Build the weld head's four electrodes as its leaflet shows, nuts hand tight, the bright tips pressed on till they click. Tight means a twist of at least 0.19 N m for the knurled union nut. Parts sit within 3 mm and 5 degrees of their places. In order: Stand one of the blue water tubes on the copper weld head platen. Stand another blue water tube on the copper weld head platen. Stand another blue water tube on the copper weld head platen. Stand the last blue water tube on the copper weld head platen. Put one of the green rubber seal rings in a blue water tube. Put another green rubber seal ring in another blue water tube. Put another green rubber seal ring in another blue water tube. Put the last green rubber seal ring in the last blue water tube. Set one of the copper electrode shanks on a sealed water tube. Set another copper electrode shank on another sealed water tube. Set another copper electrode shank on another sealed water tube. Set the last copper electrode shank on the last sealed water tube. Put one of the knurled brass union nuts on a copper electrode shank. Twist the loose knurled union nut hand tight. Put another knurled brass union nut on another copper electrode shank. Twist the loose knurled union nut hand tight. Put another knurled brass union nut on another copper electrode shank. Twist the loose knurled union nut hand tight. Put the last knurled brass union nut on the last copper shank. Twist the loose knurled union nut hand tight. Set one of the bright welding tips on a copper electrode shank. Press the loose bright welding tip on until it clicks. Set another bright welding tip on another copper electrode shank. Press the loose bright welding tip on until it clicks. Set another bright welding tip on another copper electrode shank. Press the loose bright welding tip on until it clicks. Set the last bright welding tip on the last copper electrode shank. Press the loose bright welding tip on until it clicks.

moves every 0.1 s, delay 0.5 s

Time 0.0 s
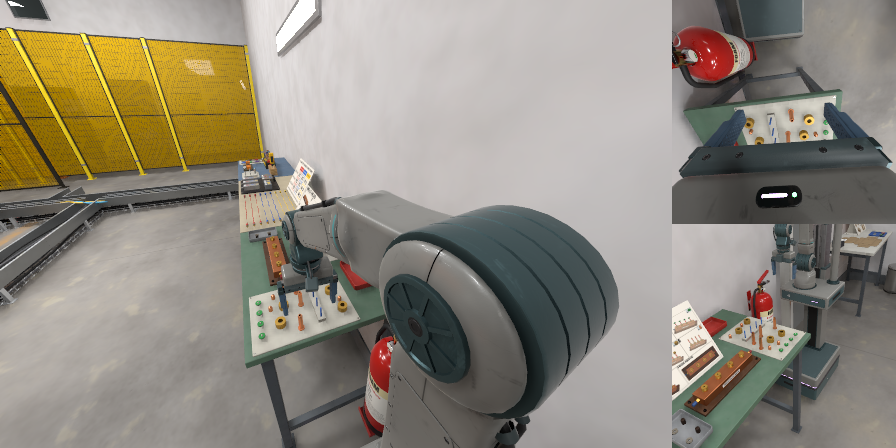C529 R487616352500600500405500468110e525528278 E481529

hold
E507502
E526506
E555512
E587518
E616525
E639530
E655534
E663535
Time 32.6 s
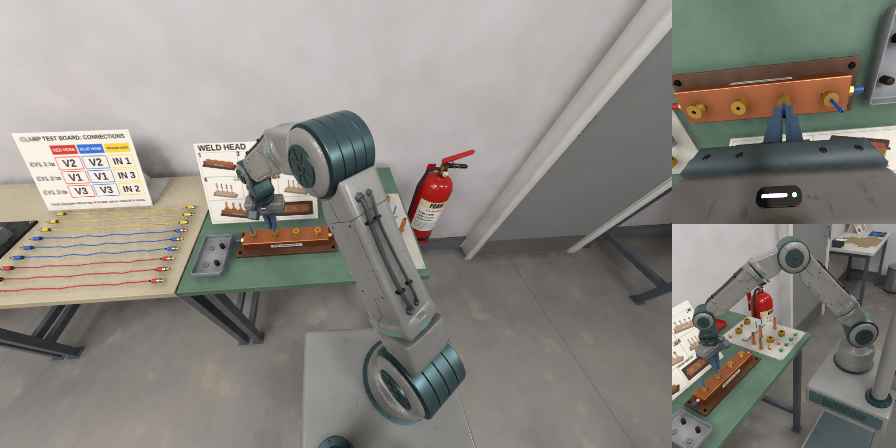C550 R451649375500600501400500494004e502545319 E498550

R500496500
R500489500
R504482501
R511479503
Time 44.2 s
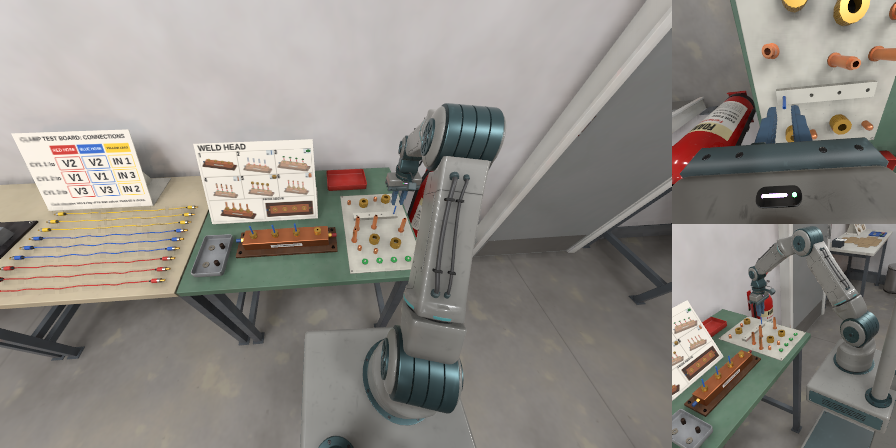C550 R563653407500600500400500494019e552548334 E498550

R500504500
hold
R500500500500500500480
hold
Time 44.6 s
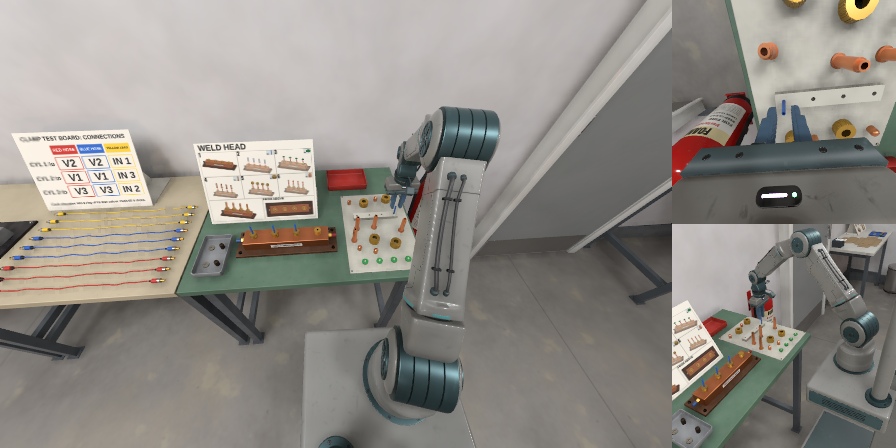C550 R563659407500600500400500494019e552550335 E498550

hold
hold
R500499500
R500492500
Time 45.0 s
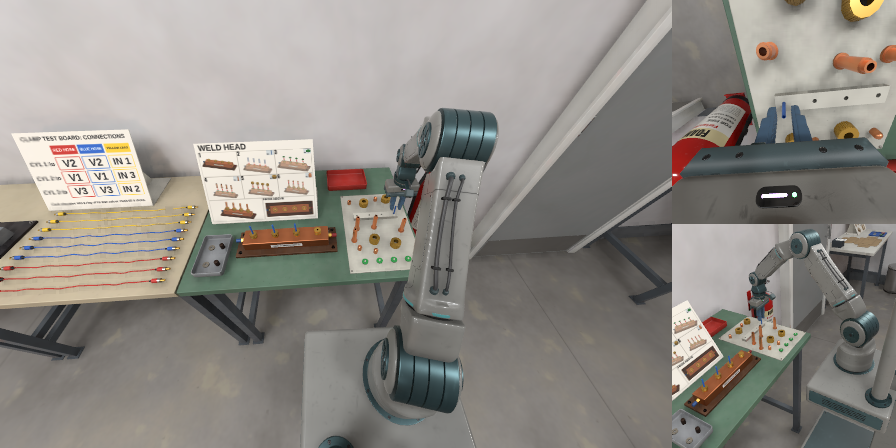C550 R563660407500600500400500494019e552551336 E498550

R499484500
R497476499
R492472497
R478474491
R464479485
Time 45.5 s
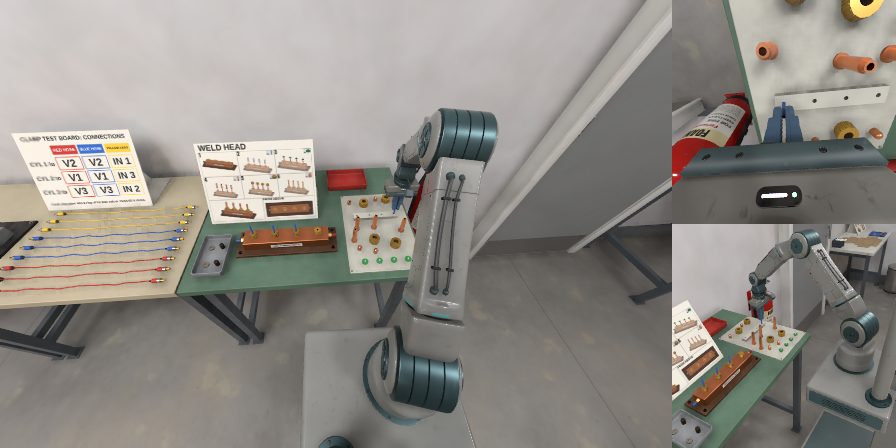C550 R563660407500600500400500494004e552550336 E498550

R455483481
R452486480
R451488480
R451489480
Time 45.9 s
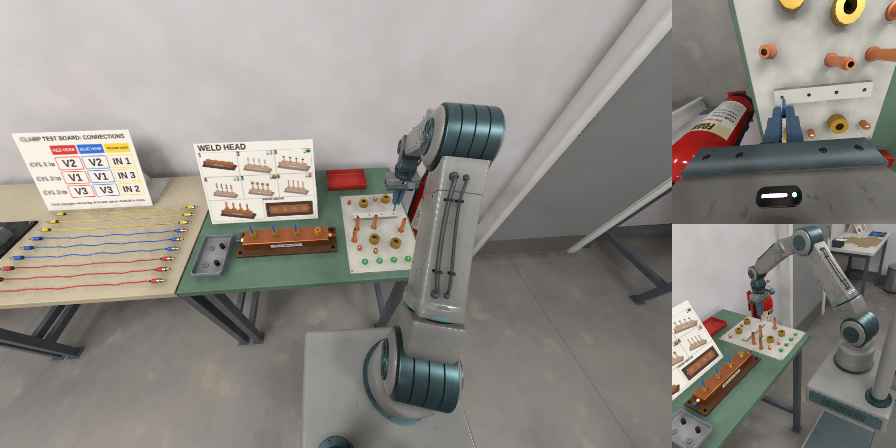C550 R562651407500600501400500494006e551546332 E498550

R451491479
R450492479
R450493480
R450494480
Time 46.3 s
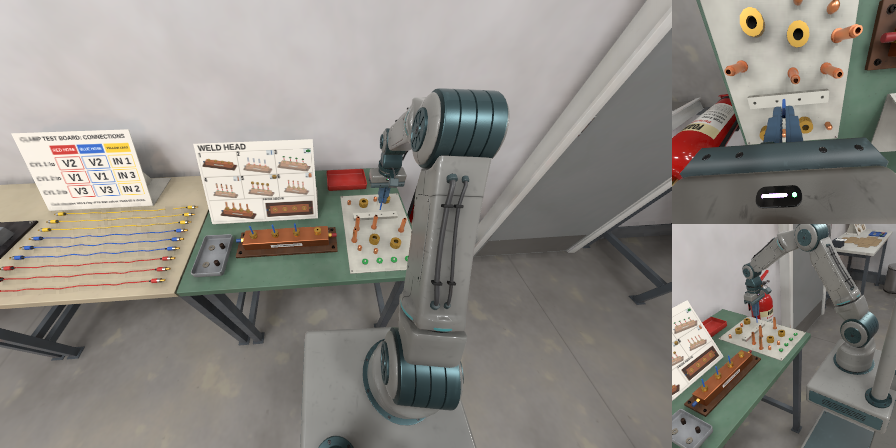C550 R544643400500600501400500494004e543539324 E498550

R450496479
R450498479
R454501481
R460504484
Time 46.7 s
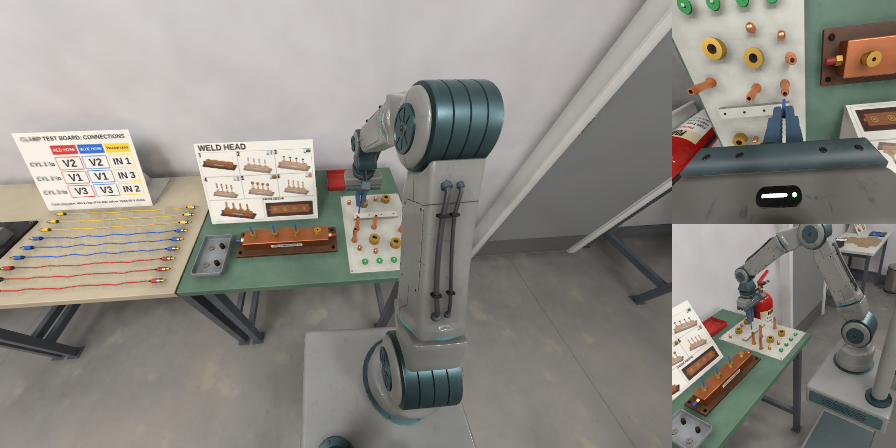C550 R523639391500600501400500494004e535534317 E498550

R473507489
R485507494
R494505498
hold
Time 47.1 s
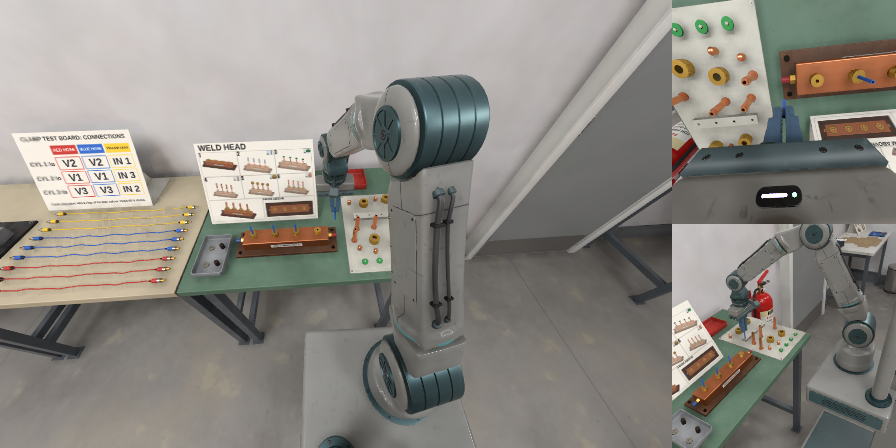C550 R501637382500600500400500494004e527532312 E498550

hold
hold
R501506500
R501512500
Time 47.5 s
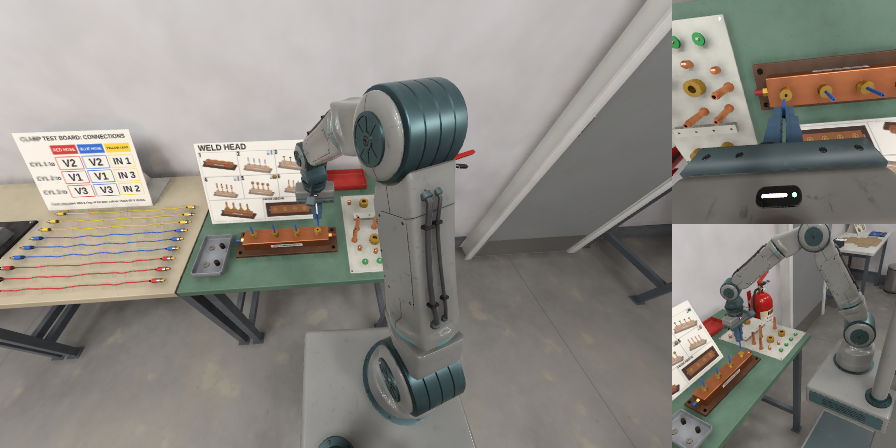C550 R489640377500600500400500494004e523533312 E498550

R500513500
R500510500
R500510499
R500512500
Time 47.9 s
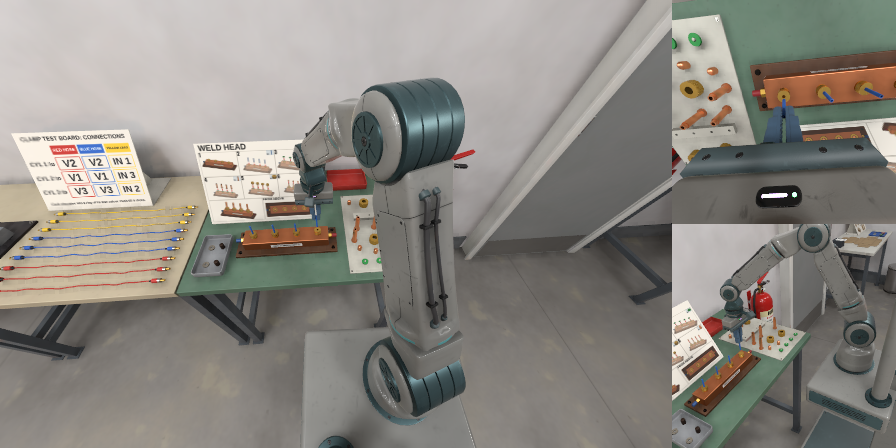C550 R488641377500600500400500494004e522534313 E498550

R500510500
R500506500
R501502500
hold
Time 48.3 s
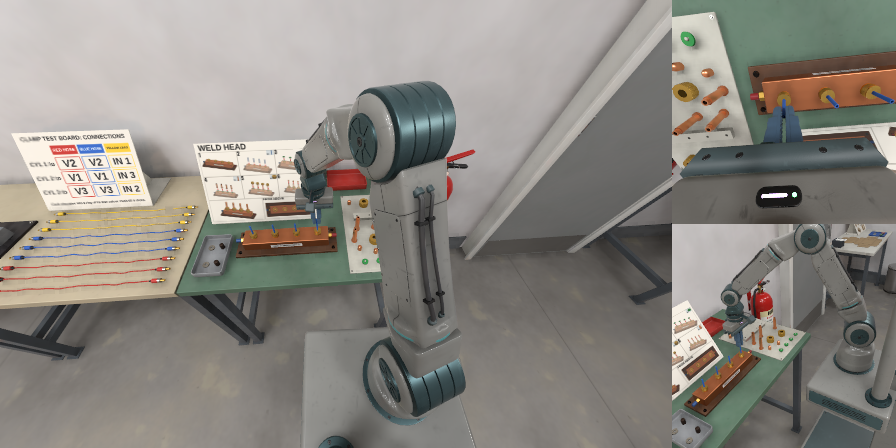C550 R488646377500600500400500494004e521535315 E498550

hold
hold
R500500500500500500515
hold
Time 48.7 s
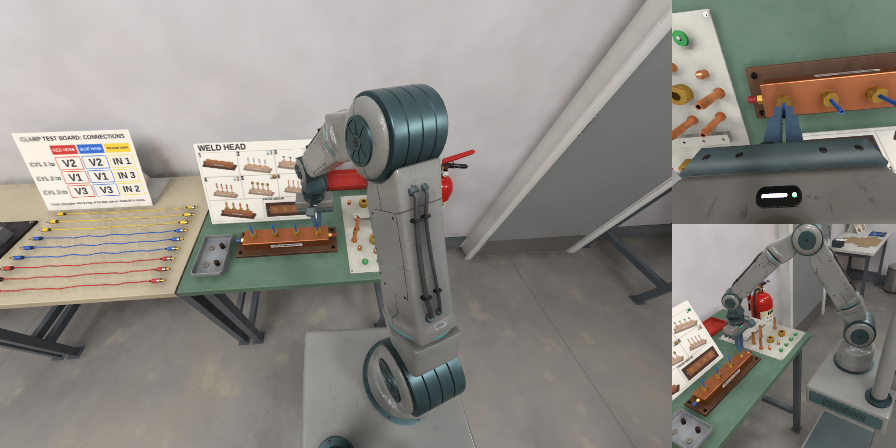C550 R488649377500600500400500494004e521536316 E498550

hold
hold
R500496500
R500488500
R504483497
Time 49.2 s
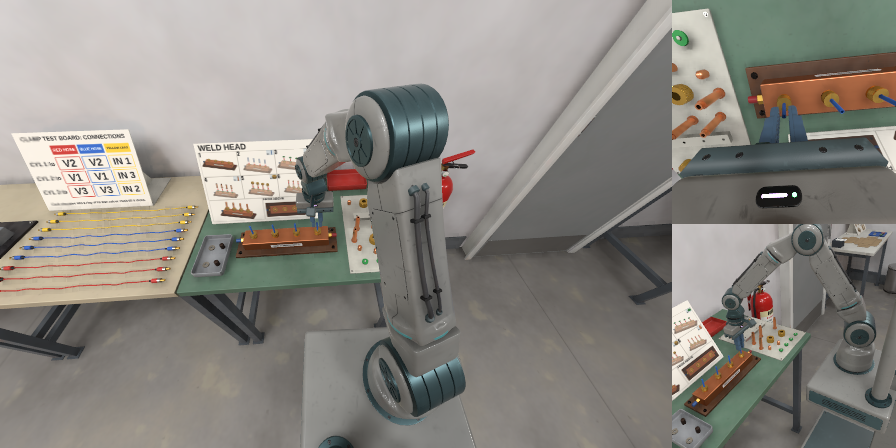C550 R488649377500600500400500494019e521536316 E498550

R513484492
R525493486
R536505479
R543515475500500500514
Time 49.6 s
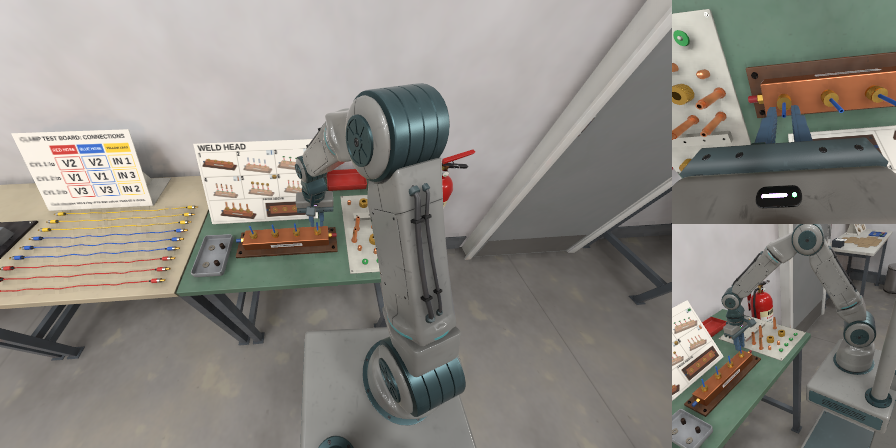C550 R488648377500600500400500494019e521536316 E498550

R545519473
R545522473
R544524474
R541525476
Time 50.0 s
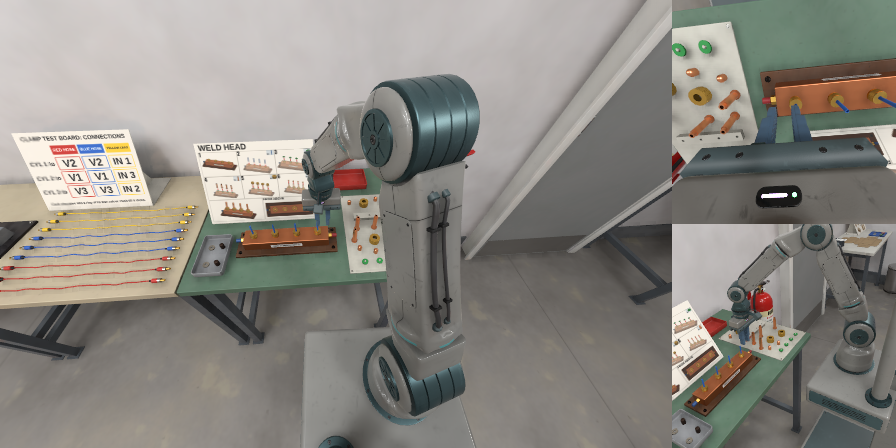C550 R495644373500600501400500494019e525532310 E498550

R537526478
R528523483
R516517490
R507510496
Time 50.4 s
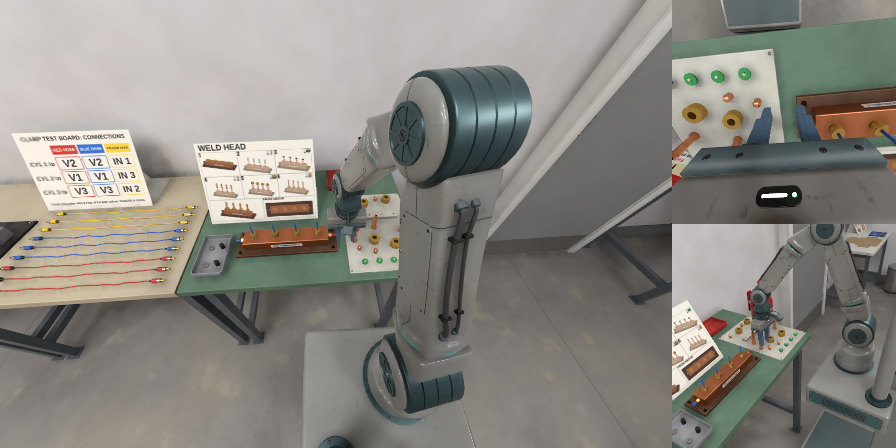C550 R514652361499600501400499494033e531529305 E498550

hold
R501501500
hold
hold
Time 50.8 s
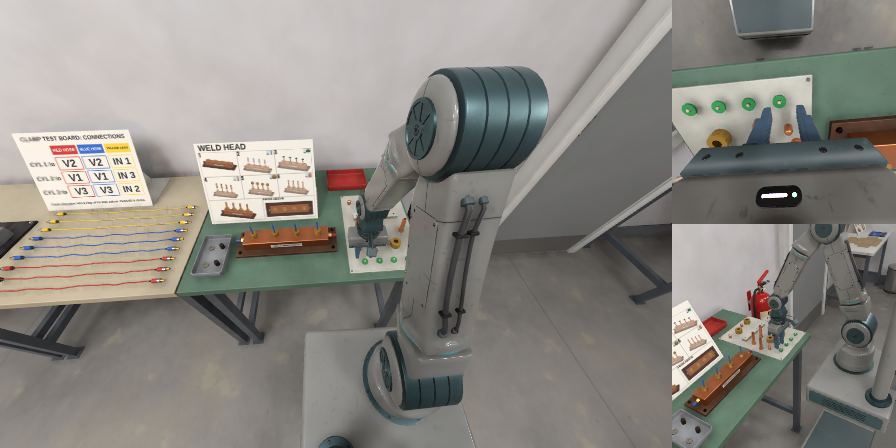C550 R528663353499600501400499494033e536529307 E498550

R500508500
R500516499
R500514500
R500506500
hold
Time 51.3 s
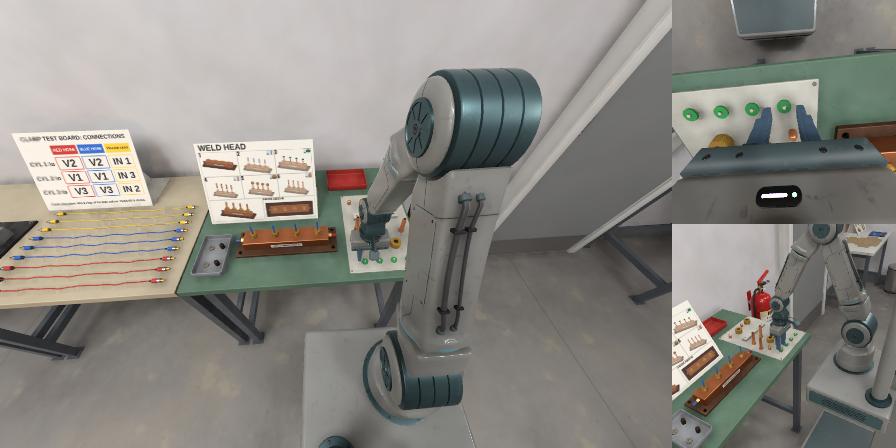C550 R529664352500600501400500494033e536530308 E498550

hold
R500500500500500500466
hold
hold
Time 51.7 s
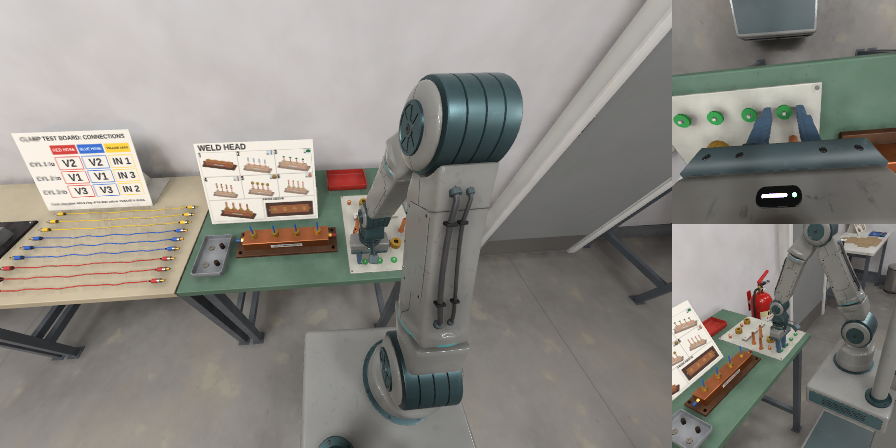C550 R529669352500600500400500494033e536532313 E498550

hold
R500498500
R500491500
R499483501
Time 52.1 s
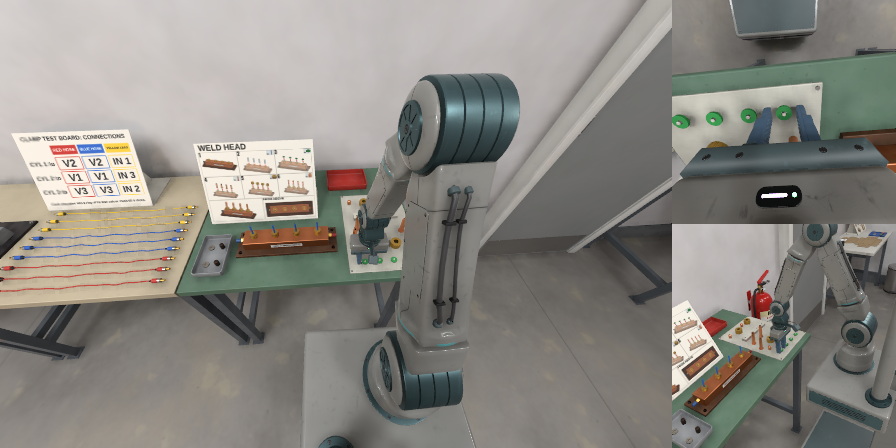C550 R529669352500600501400500494023e536532313 E498550

R492477502
R482475504
R467476507
R454479509
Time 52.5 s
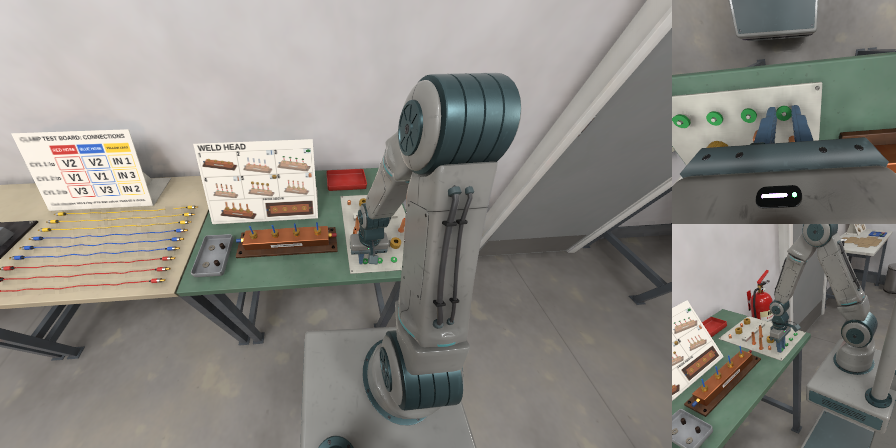C550 R529668352500600501400500494021e536531311 E498550

R448482511
R447483512
R446485511
R446487511
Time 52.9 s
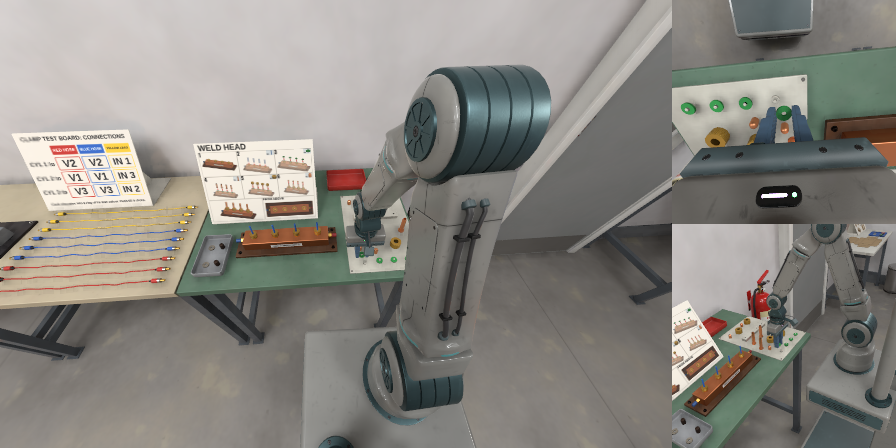C550 R524659354500600501400500494021e535528305 E498550

R446488511
R446488511500500500500
R445489511
R445490512
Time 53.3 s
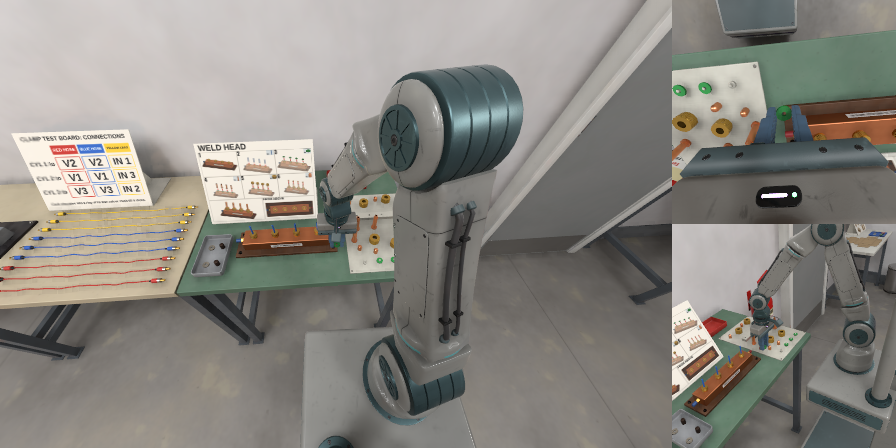C550 R502651358500600501400500494021e528528303 E498550

R446491512
R446491511
R445493511e475520517
R445495512
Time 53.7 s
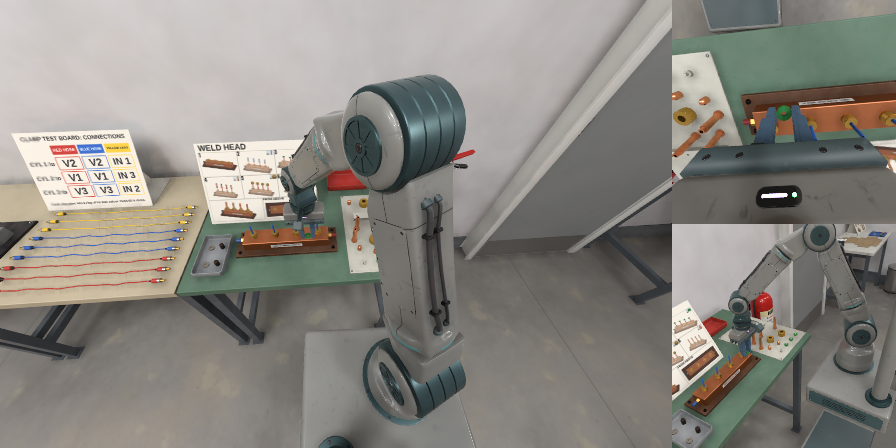C550 R476645364500600500400500494021e517533308 E498550

R449498511
R455501509
R469505506
R483508504
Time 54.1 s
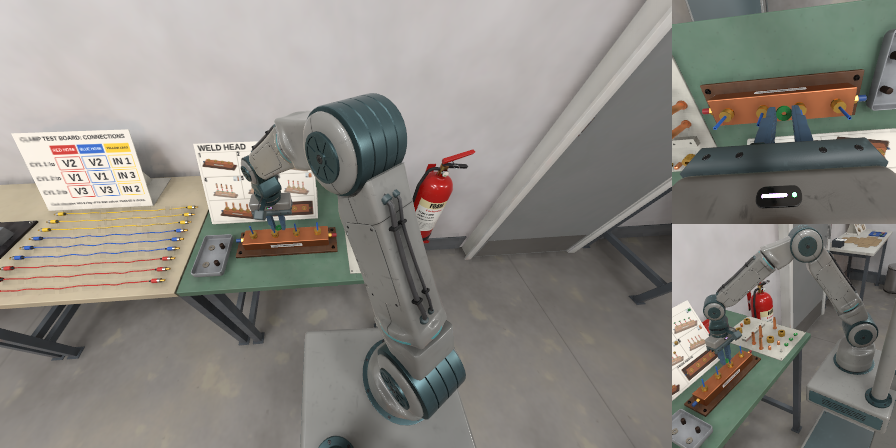C550 R455641368500600500400500494021e509538313 E498550

R494505502
hold
hold
hold
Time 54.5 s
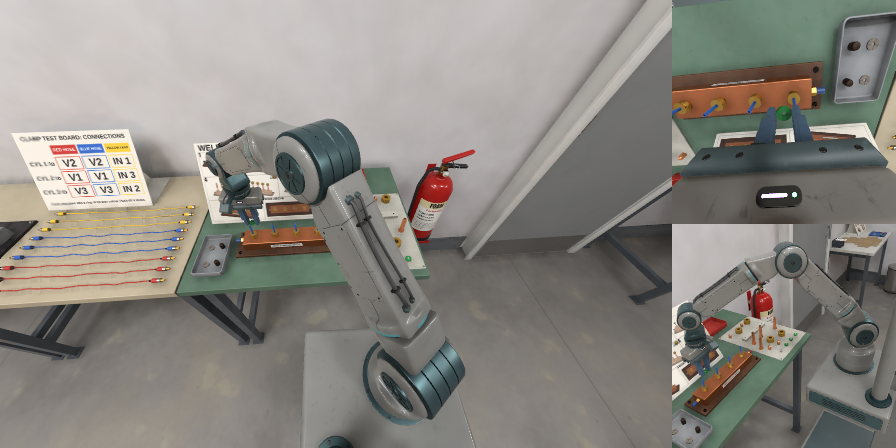C550 R435641373500600500400500494021e497548319 E498550

R500504500
R500508500
R500510500
R500508500
R500507500
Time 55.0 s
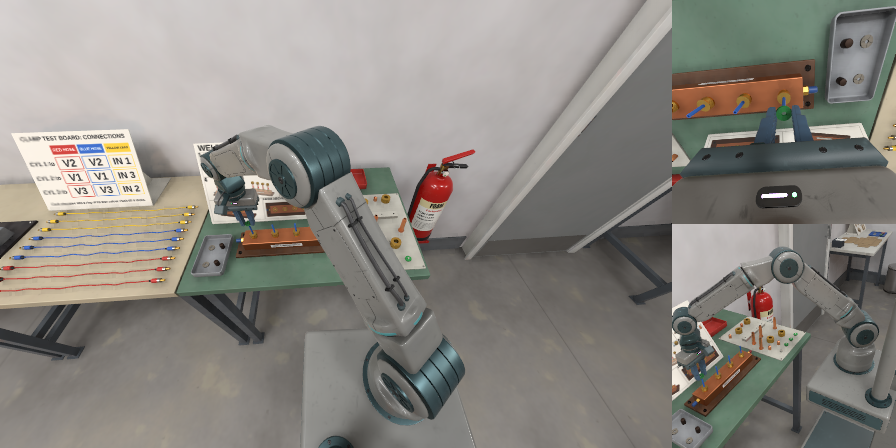C550 R432643373500600500400500494021e494551321 E498550

R501505500
R501503500
hold
hold
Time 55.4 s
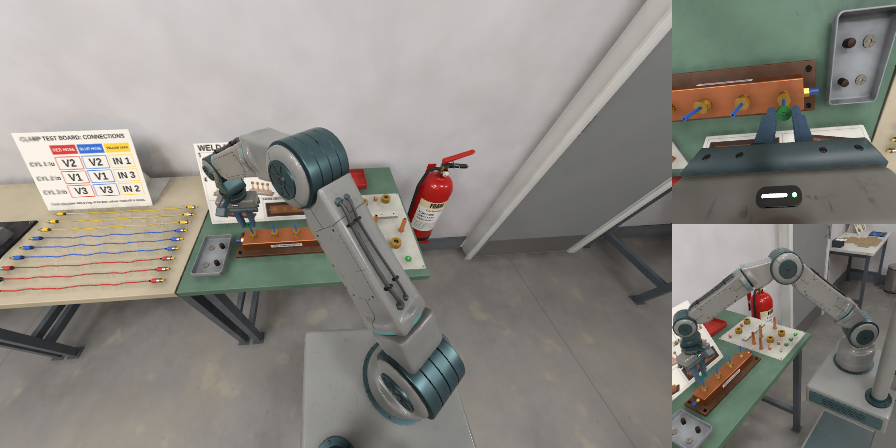C550 R432645373500600500400500494021e494552321 E498550

R500510500
R500518500
R500519500
R500512499
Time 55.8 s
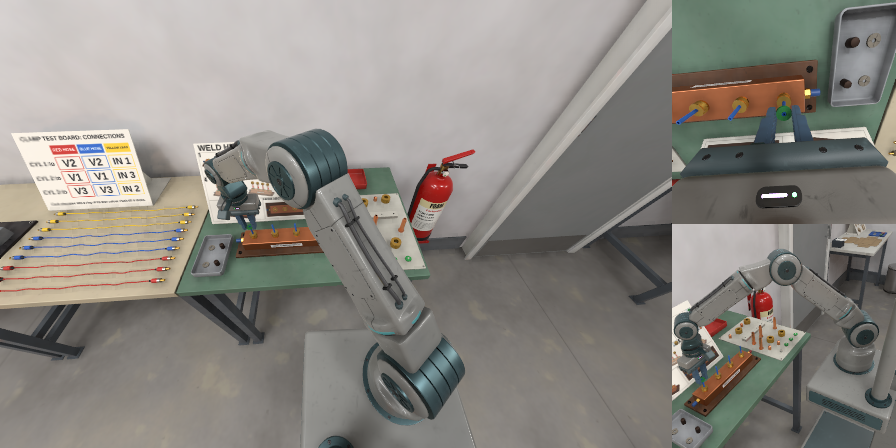C550 R432648373500600500400500494021e493552322 E498550

R500507499
R500503500500500500513
hold
hold
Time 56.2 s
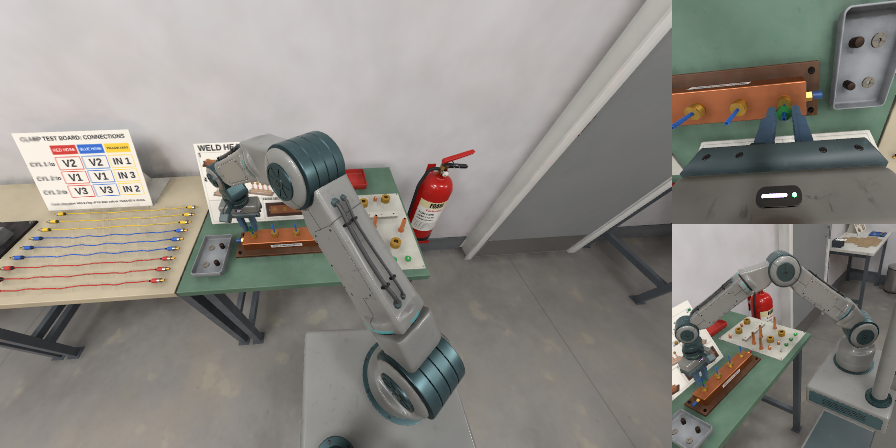C550 R432652373500600500400500494021e492554323 E498550

hold
R500498500
R500492500
R500483500
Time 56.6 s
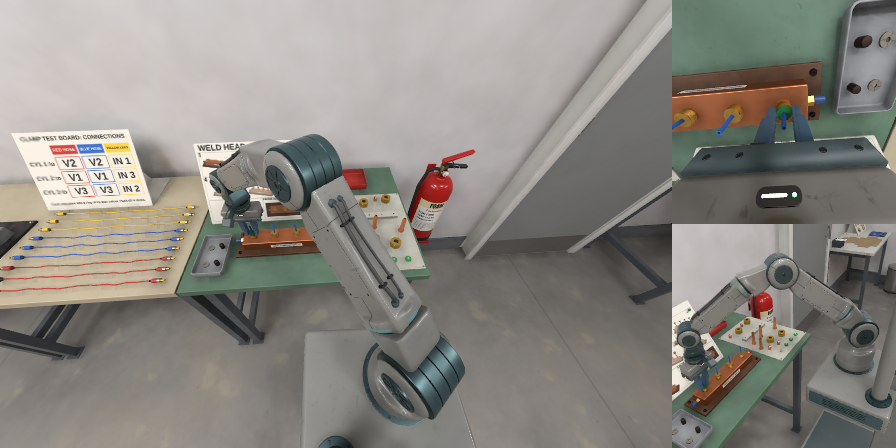C550 R432655373500600500400500494034e491555324 E498550

R500471500
R503466500
R516473497
R531485495
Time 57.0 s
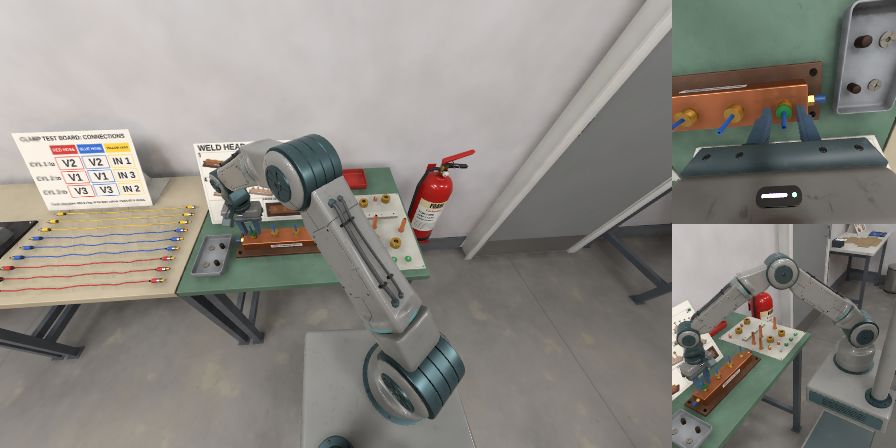C550 R432654373500600500400500494034e492555323 E498550

R544494493
R552499491
R555503490
R555505490
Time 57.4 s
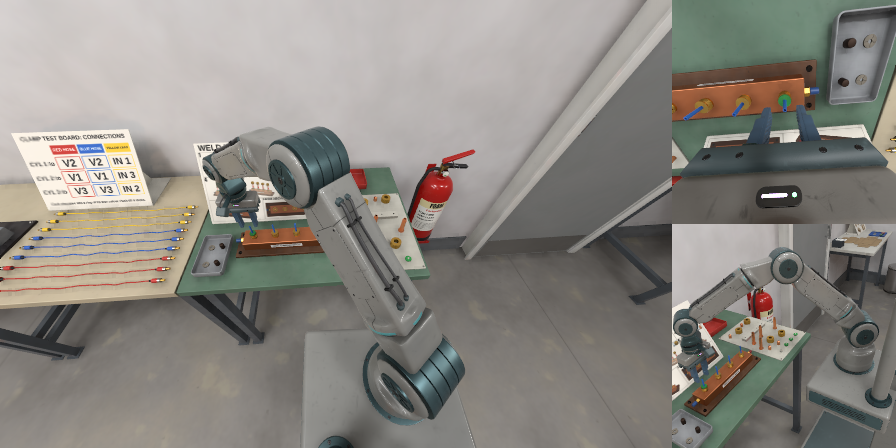C550 R434642373500600500400500494034e496549320 E498550

R554507491
R554507491
R554508490
R554509490
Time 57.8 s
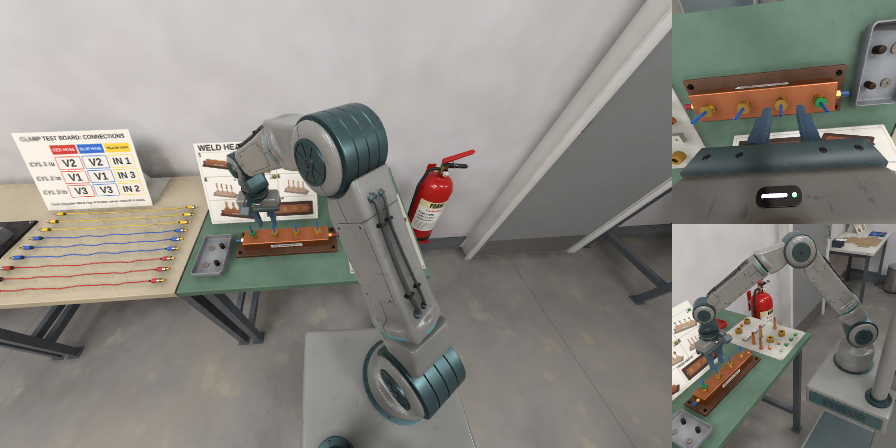C550 R455641369500600501400500494034e508539314 E498550

R554510490
R554510491
R554511491
R553512491
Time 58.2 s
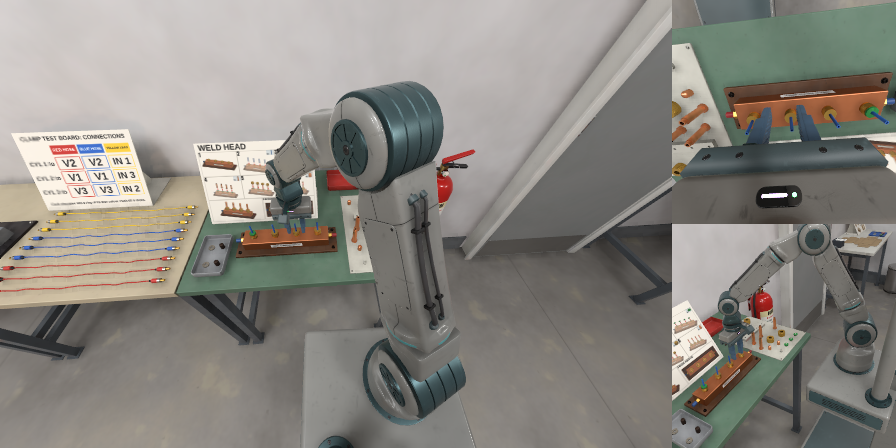C550 R475644366500600501400500494034e517534310 E498550

R553513490
R553514490
R553515491
R551516491
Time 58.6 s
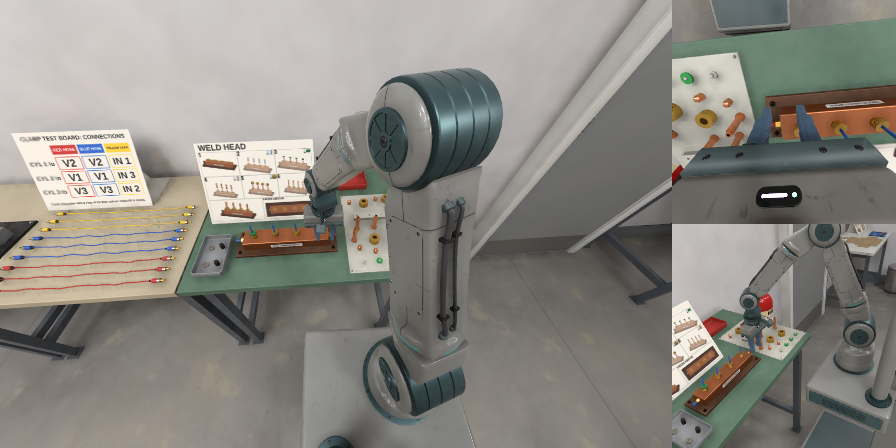C550 R501649361500600501400500494034e528529304 E498550

R546517491
R539518492
R527516495
R515512498
